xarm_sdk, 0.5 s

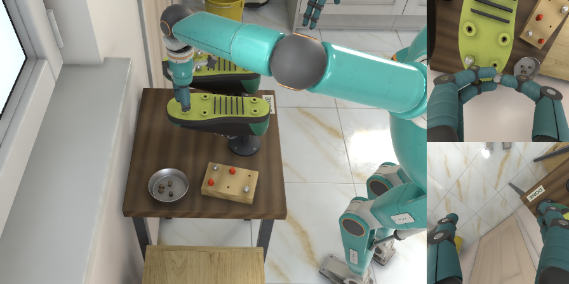R 420 -17 260, 0 0 -100, 0 100 0, 126, tips 0 -75 146, 12 74 147, -12 74 147. L 515 459 195, -1 0 -100, -78 62 1, 5, tips 0 13 129, 12 -10 131, -12 -8 131. Base. Camera -38 994 971, 41 -48 -77, -76 -65 1
right.set_servo_cartesian([420.5, -16.6, 259.6, -180.0, -0.2, 179.9])
right.set_gripper_position(850)
right.move_thumb(0.0, -74.9, 145.6)
right.move_index(11.5, 73.6, 146.7)
right.move_middle(-11.5, 73.6, 146.7)
left.set_servo_cartesian([514.6, 459.2, 195.1, 179.4, -0.2, -128.3])
left.set_gripper_position(32)
left.move_thumb(0.0, 12.6, 129.2)
left.move_index(11.5, -10.2, 131.0)
left.move_middle(-11.5, -8.4, 130.7)
base.move(0.0, 0.0, 0.0)

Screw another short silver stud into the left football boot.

right.set_servo_cartesian([420.2, -16.5, 259.9, -180.0, -0.2, 179.9])
left.set_servo_cartesian([523.4, 458.1, 185.5, 179.8, 0.0, -111.3])
left.set_gripper_position(0)
left.move_thumb(0.0, 8.6, 127.2)
left.move_index(11.5, -4.2, 128.0)
left.move_middle(-11.5, -5.4, 128.7)
base.move(-0.1, -0.1, 0.0)
